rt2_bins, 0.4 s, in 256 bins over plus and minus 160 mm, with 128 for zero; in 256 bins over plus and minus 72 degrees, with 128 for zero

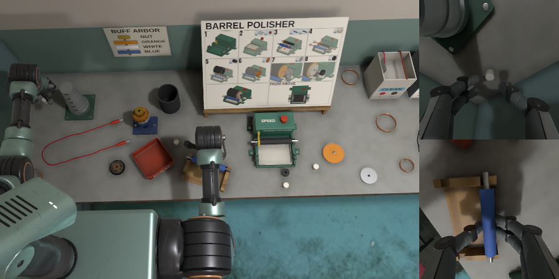R 397 -252 28, 0 0 -100, 94 -33 0, 16, tips 0 -17 146, 12 16 147, -12 16 147. L 658 339 52, 22 22 -95, -71 70 0, 31, tips 0 25 146, 12 -24 147, -12 -24 147. Base. Camera 2 -253 1256, 37 0 -93, -2 -100 -1

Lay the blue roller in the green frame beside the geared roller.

0 129 116 152 128 127 131 254 128 129 128 128 127 127 128 127 127 128 128 128 128 128 128 191 128 128 128 128 128 128 128 128 128 128 128 128
